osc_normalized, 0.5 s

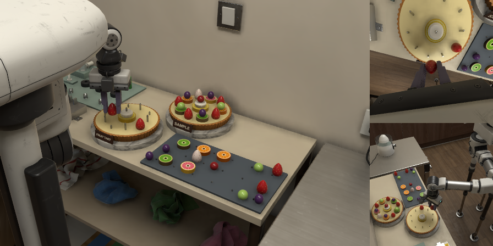R 669 210 120, 0 0 -100, 49 -87 0, 27. Base. Camera -147 -550 729, 73 45 -51, 54 -84 3

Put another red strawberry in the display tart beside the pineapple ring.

[-0.003, 0.044, -0.051, 0.000, 0.000, 0.000, 0.73, 0.000, 0.000, 0.000]
